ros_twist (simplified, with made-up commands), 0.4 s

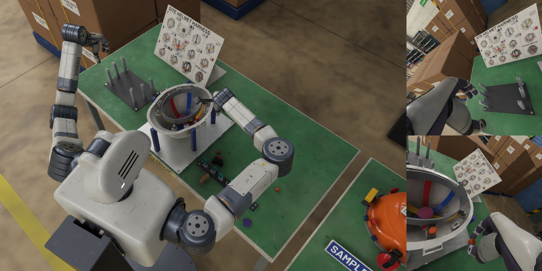R 651 0 971, -1 -1 -100, 88 48 -1, 3, tips 15 34 124, 16 60 125, 7 44 65, -10 42 58, -21 41 53. L 600 550 1094, 0 0 -100, -96 -26 0, 55, tips 15 -12 125, 24 -82 126, 6 -82 125, -10 -40 66, -22 -39 59. Base. Camera -177 -377 2113, 50 27 -83, 47 -88 0

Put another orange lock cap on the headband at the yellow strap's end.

right_twist: {linear: {x: 0.088, y: 0.158, z: 0.016}, angular: {x: 0.01, y: -0.01, z: -0.02}}
right_gripper: {position: 0.000}
right_thumb: {thumb_x: 0.004, thumb_y: 0.009, thumb_z: -0.003}
right_index: {index_x: 0.001, index_y: -0.007, index_z: -0.003}
right_middle: {middle_x: 0.000, middle_y: 0.003, middle_z: -0.003}
right_ring: {ring_x: 0.000, ring_y: 0.000, ring_z: 0.000}
right_little: {little_x: -0.001, little_y: 0.003, little_z: -0.003}
left_twist: {linear: {x: 0.000, y: 0.000, z: 0.000}, angular: {x: 0.00, y: 0.00, z: 0.00}}
left_gripper: {position: 0.055}
left_thumb: {thumb_x: 0.000, thumb_y: 0.000, thumb_z: 0.000}
left_index: {index_x: 0.000, index_y: 0.000, index_z: 0.000}
left_middle: {middle_x: 0.000, middle_y: 0.000, middle_z: 0.000}
left_ring: {ring_x: 0.000, ring_y: 0.000, ring_z: 0.000}
left_little: {little_x: 0.000, little_y: 0.000, little_z: 0.000}
cmd_vel: {linear: {x: 0.000, y: 0.000}, angular: {z: 0.000}}
